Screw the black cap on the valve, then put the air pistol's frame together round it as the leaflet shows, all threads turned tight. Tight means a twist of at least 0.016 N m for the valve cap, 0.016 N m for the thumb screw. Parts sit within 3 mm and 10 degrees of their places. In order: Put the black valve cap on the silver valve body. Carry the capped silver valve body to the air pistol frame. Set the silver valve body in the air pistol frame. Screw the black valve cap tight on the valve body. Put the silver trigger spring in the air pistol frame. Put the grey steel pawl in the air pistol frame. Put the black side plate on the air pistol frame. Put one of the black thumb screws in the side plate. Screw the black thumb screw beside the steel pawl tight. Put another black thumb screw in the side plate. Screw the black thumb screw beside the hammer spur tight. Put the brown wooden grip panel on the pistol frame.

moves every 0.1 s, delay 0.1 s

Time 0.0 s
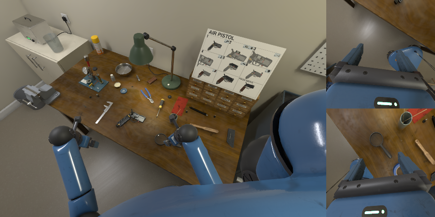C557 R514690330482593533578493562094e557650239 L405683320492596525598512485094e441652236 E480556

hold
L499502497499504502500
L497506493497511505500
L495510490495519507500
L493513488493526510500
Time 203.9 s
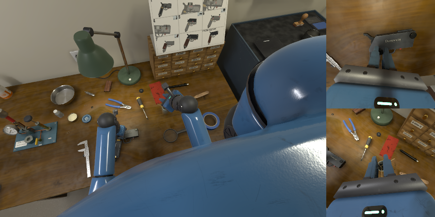C563 R501668351459571557561475575019e551647245 L441708312500600501599500485015e446650231 E471563

hold
hold
hold
hold
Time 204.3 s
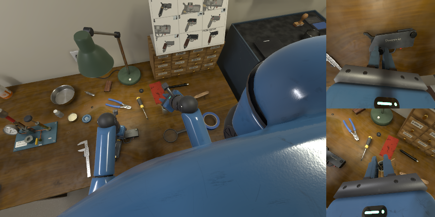C563 R501668351459571557561474575019e551647245 L441708311500600501599500485015e446650231 E471563

hold
L500500499499500499504
L500499500
L500498500500500500500
L500497500
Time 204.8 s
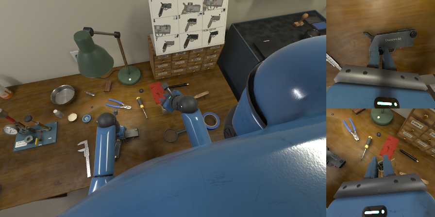C563 R501668351460571557561474575019e551647245 L441707311500600500599499485015e446650232 E471563

L500498501
L500499503
L500501502
hold
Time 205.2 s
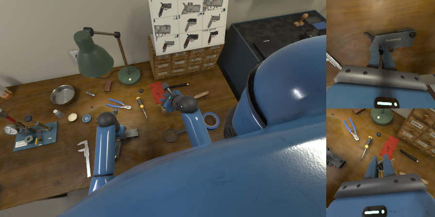C563 R501668351459571557561474575019e551647245 L441707312500600500599500485015e446650232 E471563

hold
L500500500
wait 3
L499500500
L499501500
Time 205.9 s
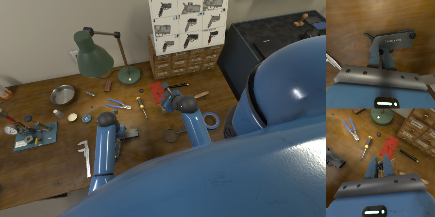C563 R501668351460571557561474575019e551647245 L441707312500600500599500485015e446650232 E471563

L500502500
L500502500
L500502500
hold
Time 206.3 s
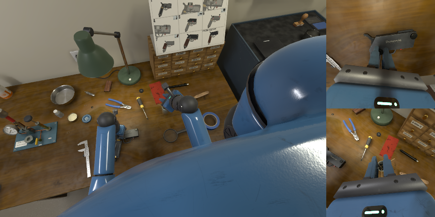C563 R501668351460571557561474575019e551647245 L441708312500600500599500485015e446650232 E471563

hold
hold
L500502500
L500505500
L500505500
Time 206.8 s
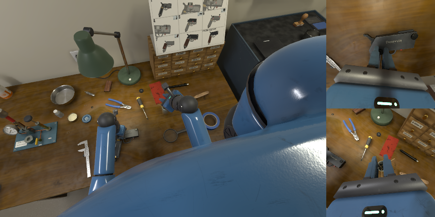C563 R501668351460571557561474575019e551647245 L441710312500600500599500485015e446650232 E471563

L500504500
hold
L500501500
hold
hold
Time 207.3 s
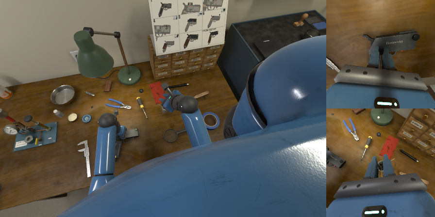C563 R501668351459571557561474575019e551647245 L441711312500600500599500485015e446650233 E471563

hold
L500500500500504500500
L500500500500525500500
L500500500500547500500
L501500499500556500500
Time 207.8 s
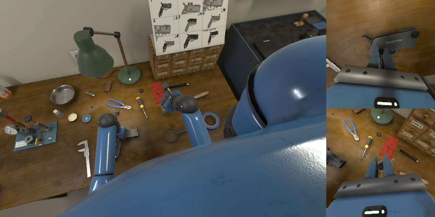C563 R501668351460571557561474575019e551647245 L441711312500600500591500459015e446650232 E471563

L501500499500558500500
L500500499500558500500
L500500499500559500500
L501500500500559500500
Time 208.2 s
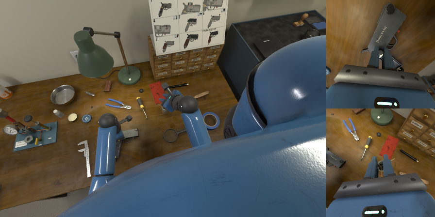C563 R501668351459571557561474575019e551647245 L441711312500600500526500403015e446650232 E471563

L501500500500558500500
L500500501500558500500
L499500501500559500500
L499499501500559500500
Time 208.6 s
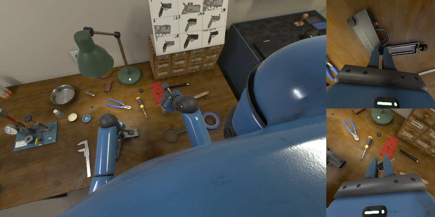C563 R501668351460571557561474575019e551647245 L441711312500600500441500419015e446650232 E471563

L499499500500558500500
L499500499500559500500
L499501499500559500500
L500501499500558500500
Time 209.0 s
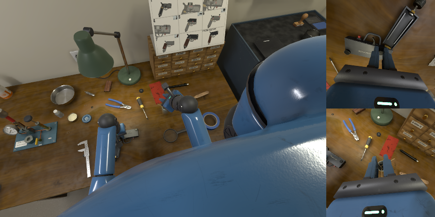C563 R501668351459571557561475575019e551647245 L441711312500600500400500496015e446650232 E471563

L500501499500554500500
L500501500500534500500
L500500500500512500500
hold
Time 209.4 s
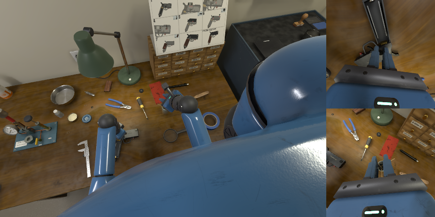C563 R501668351459571557561474575019e551647245 L441711312500600500417500556015e446650232 E471563

hold
L500498500
hold
L500497500
hold
L501498500
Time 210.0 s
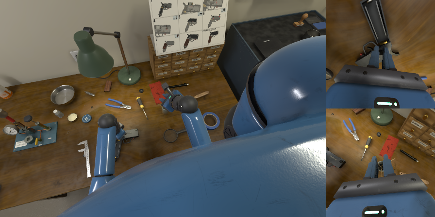C563 R501668351460571557561475575019e551647245 L441711311500600500417500556015e446650232 E471563

hold
hold
L500498500500504500500
L500499500500521500500
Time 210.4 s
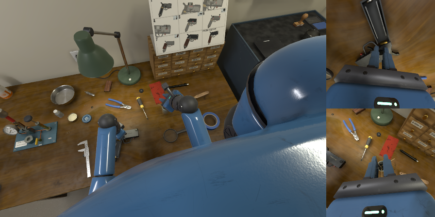C563 R501668351460571557561474575019e551647245 L441711311500600500418500557015e446650232 E471563

L500500500500539500500
L500500500500547500500
L500500500500549500500
L500500500500549500500
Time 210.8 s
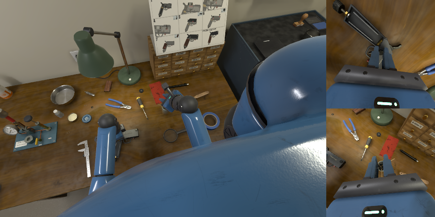C563 R501668351460571557561474575019e551647245 L441711312500600500472500596015e446650232 E471563

L500500500501548500500
L500500500501549500500
L500500500500549500500
L500500500500549500500
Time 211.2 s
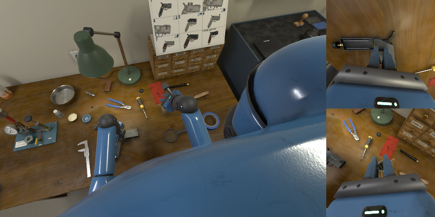C563 R501668351459571557561474575019e551647245 L441711312500600500545500589015e446650232 E471563

L500500500500549500500
L500500500500549500500
L500500500500546500510
L500500500500528500500
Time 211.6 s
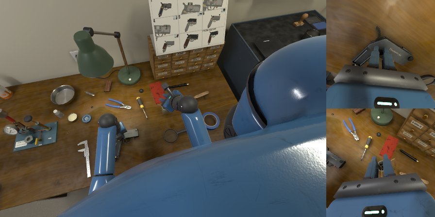C563 R501668351459571557561475575019e551647245 L441711312500600500593500536015e446650232 E471563

hold
L500500500500501500500
L500499500500496500500
L501498500500476500500
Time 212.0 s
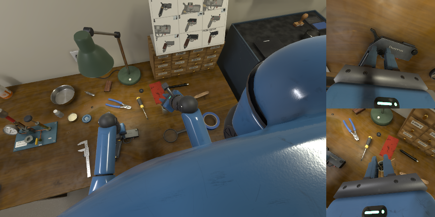C563 R501668351460571557561474575019e551647245 L441711312500600500595500531025e446650232 E471563

L501498499500455500500
L500499499500446500500
L500500500500444500500
L500500500500444500500
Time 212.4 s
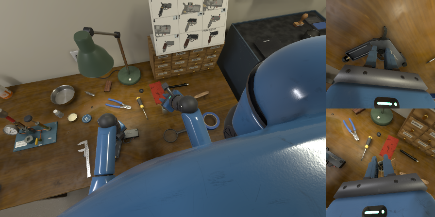C563 R501668351459571557561474575019e551647245 L441711312500600500557500582025e446650232 E471563

L500500500500444500500
L500500500500444500500
L500499500500444500500
L500499500500444500500
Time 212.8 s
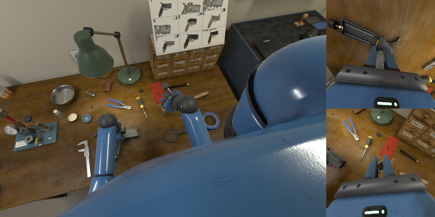C563 R501668351460571557561474575019e551647245 L441711312500600500465500594025e446650232 E471563

L500500500500444500500
L500500500499444500500
L500500499499445500500
L500500500500444500500
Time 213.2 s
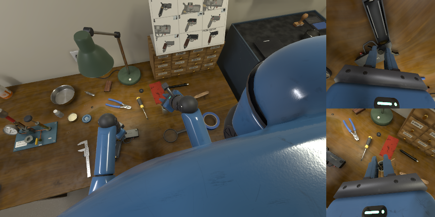C563 R501668351460571557561474575019e551647245 L441711312500600500411500545025e446650232 E471563

L500500500500444500500
L500499500500444500500
L500499500500444500500
L500500500500444500500
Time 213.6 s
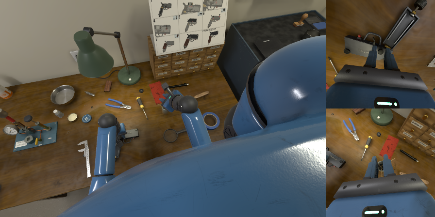C563 R501668351460571557561474575019e551647245 L441711312500600500408500461025e446650232 E471563

L500500500500444500500
L500500500500444500500
L500500500500444500500
L500500500500444500500
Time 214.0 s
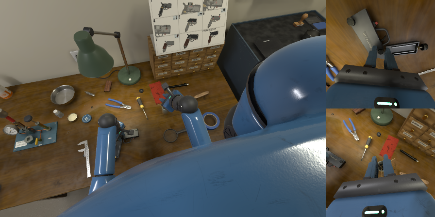C563 R501668351460571557561474575019e551647245 L441711312500600500479500402025e446650232 E471563

L500499500500448500500
L500499500500468500500
L500500500500489500488
hold
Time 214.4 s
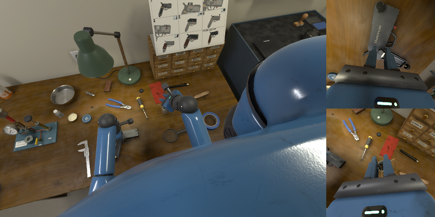C563 R501668351460571557561474575019e551647245 L441711312500600500529500404025e446650232 E471563

hold
hold
hold
hold
L500500500500504500500
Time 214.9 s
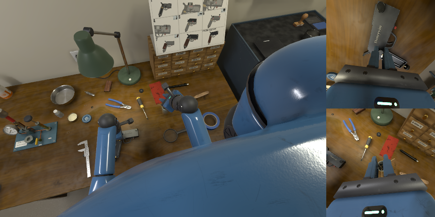C563 R501668351460571557561474575019e551647245 L441711312500600500529500404015e446650232 E471563

L500500500500524500497
L500500500500545500497
L500500500500554500497
L500500500500556500500
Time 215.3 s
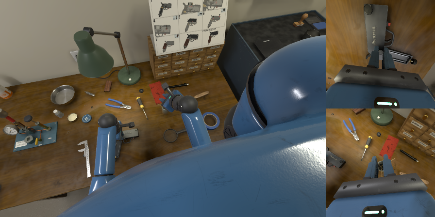C563 R501668351459571557561474575019e551647245 L441711312500600500483500401015e446650232 E471563

L500500500500556500500
L500500500500556500500
L500500500500556500500
L500500500500556500500
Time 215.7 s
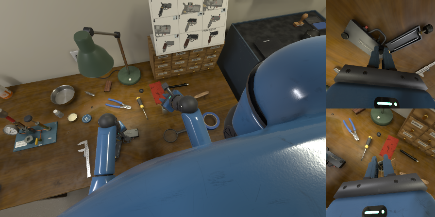C563 R501668351459571557561474575019e551647245 L441711312500600500420500440015e446650232 E471563

L500500500500556500500
L500500499500556500500
L500500499500556500500
L500500500500556500500
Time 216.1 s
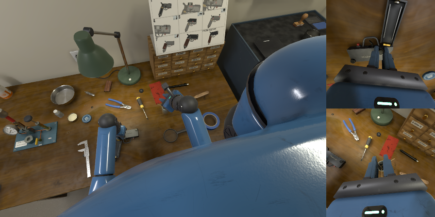C563 R501668351459571557561475575019e551647245 L441711312500600500405500531015e446650232 E471563

L500500500500555500500
L500500500500556500500
L500500500500556500500
L500500500500556500500
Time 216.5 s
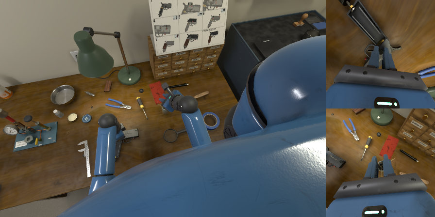C563 R501668351459571557561474575019e551647245 L441711312500600500451500587015e446650232 E471563

L500500500500556500500
L500500500500556500500
L500500500500556500500
L500500500500556500500
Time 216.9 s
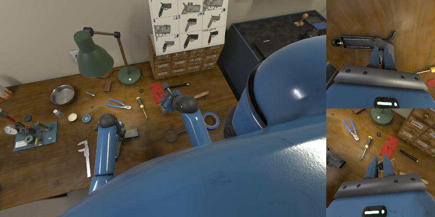C563 R501668351459571557561474575019e551647245 L441711312500600500534500594015e446650232 E471563

L500500500500556500500
L500500500500552500500
L500500500500533499500
hold
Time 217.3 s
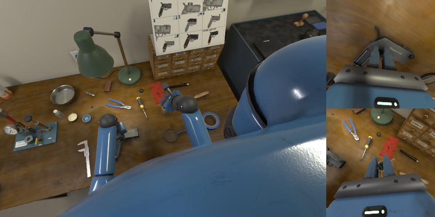C563 R501668351460571557561474575019e551647245 L441711312500600500595500533015e446650232 E471563

hold
hold
L500500500500500500510
hold
hold
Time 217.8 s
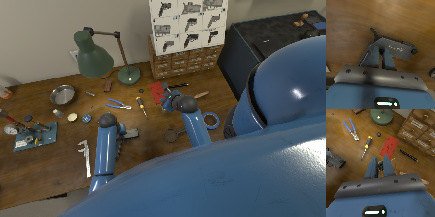C563 R501668351460571557561474575019e551647245 L441711312500600500596500528015e446650232 E471563

hold
L500499500
hold
L500500500500486500500
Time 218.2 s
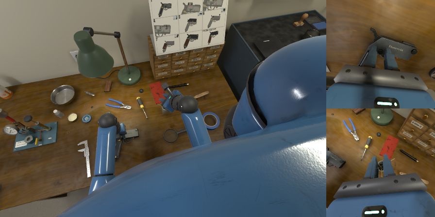C563 R501668351460571557561474575019e551647245 L441711312500600500596500528025e446650232 E471563

L500500500500463500500
L500500500500447500500
L500500500500442500500
L500500500500441501500
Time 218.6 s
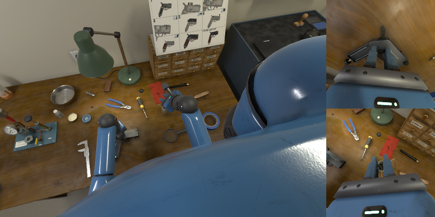C563 R501668351460571557561474575019e551647245 L441711312501600500554500584025e446650232 E471563

L500499500500441501500
L500499500500442500500
L500500499500441500500
L500500500500441500500
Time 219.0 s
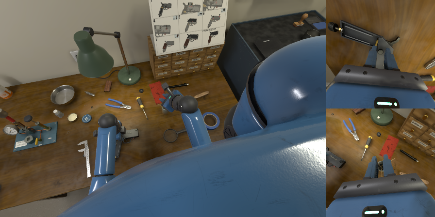C563 R501668351459571557561474575019e551647245 L441711312500600500468500595025e446650232 E471563

L500500500500442500500
L500500500500441500500
L500500500500441500500
L500500500500442500500
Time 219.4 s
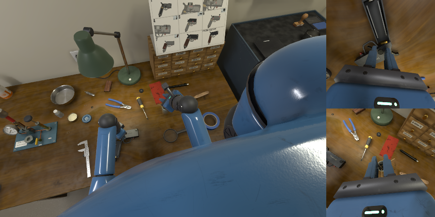C563 R501668351460571557561474575019e551647245 L441711312500600500406500534025e446650232 E471563

L500499500500441500500
L500499500500441500500
L500500500500441500500
L500500500500442500500
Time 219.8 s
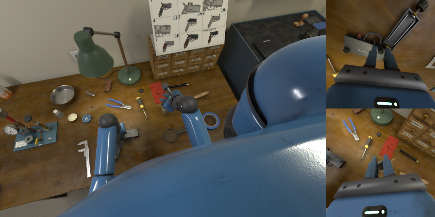C563 R501668351460571557561474575019e551647245 L441711312500600500409500458025e446650232 E471563

L500500500500441500500
L501500500500441500500
L500500500500441500500
L500499500501442500500
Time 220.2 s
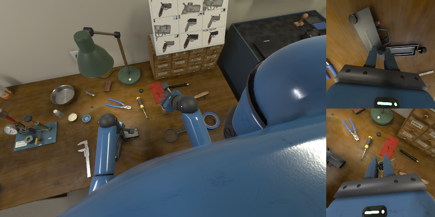C563 R501668351460571557561474575019e551647245 L441711312500600499488499401025e446650232 E471563

L500499500501442500500
L500500499500441500500
L500500499500441500500
L500500500500441500500
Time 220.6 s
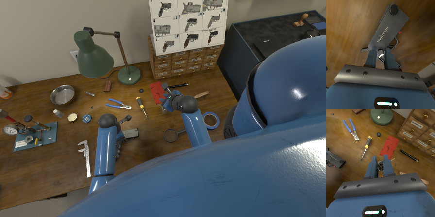C563 R501668351460571557561474575019e551647245 L441711312500600500570500429025e446650232 E471563

L500500500500441500500
L500500500500455500500
L500500500500479500500
L500500500500495500488
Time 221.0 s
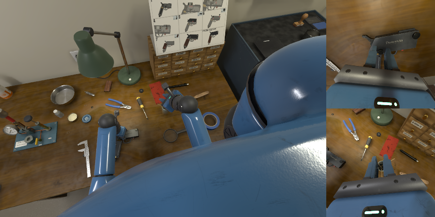C563 R501668351459571557561474575019e551647245 L441711312500600500599500484025e446650232 E471563

hold
hold
hold
hold
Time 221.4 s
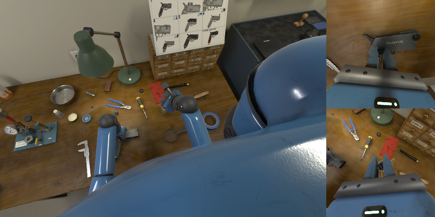C563 R501668351460571557561474575019e551647245 L441711312500600500599500484015e446650232 E471563

L500499500500500500496
L500499500500513500500
L500499500500537500500
L500499500500553500500
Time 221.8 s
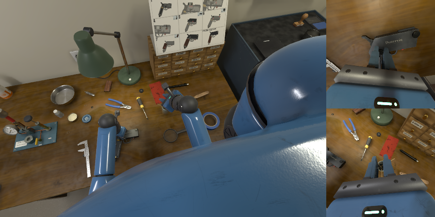C563 R501668351460571557561475575019e551647245 L441711312500600500595500469015e446650232 E471563

L500499500500558500500
L500499500500559500500
L500499500500559500500
L500499500500559500500
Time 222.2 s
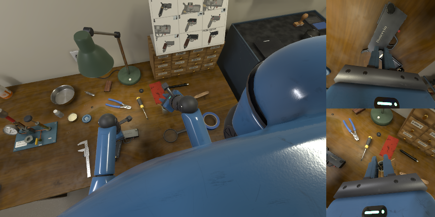C563 R501668351460571557561474575019e551647245 L441711312500600500525500403015e446650232 E471563

L500499500500559500500
L500499500500558500500
L500499500500558500500
L500499500500559500500
